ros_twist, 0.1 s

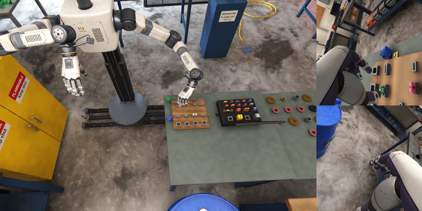R 521 19 1381, 0 0 -100, 100 0 0, 96, tips 15 -12 123, 21 106 124, 4 106 125, -13 107 122, -28 104 102. L 446 539 982, 41 6 -91, -50 85 -17, 23, tips 15 -21 125, 15 -73 126, 6 -43 74, -10 -40 66, -21 -39 59. Base. Camera 1044 363 2019, -50 0 -86, 7 100 -4

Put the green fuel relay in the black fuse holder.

right_twist: {linear: {x: 0.000, y: 0.000, z: 0.000}, angular: {x: 0.00, y: 0.00, z: 0.00}}
right_gripper: {position: 0.096}
right_thumb: {thumb_x: 0.000, thumb_y: 0.000, thumb_z: 0.000}
right_index: {index_x: 0.000, index_y: 0.000, index_z: 0.000}
right_middle: {middle_x: 0.000, middle_y: 0.000, middle_z: 0.000}
right_ring: {ring_x: 0.000, ring_y: 0.000, ring_z: 0.000}
right_little: {little_x: 0.000, little_y: 0.000, little_z: 0.000}
left_twist: {linear: {x: -0.060, y: -0.021, z: 0.052}, angular: {x: -0.13, y: 0.70, z: 1.02}}
left_gripper: {position: 0.023}
left_thumb: {thumb_x: 0.000, thumb_y: 0.000, thumb_z: 0.000}
left_index: {index_x: 0.000, index_y: 0.000, index_z: 0.000}
left_middle: {middle_x: 0.000, middle_y: 0.000, middle_z: 0.000}
left_ring: {ring_x: 0.000, ring_y: 0.000, ring_z: 0.000}
left_little: {little_x: 0.000, little_y: 0.000, little_z: 0.000}
cmd_vel: {linear: {x: 0.000, y: 0.000}, angular: {z: 0.00}}
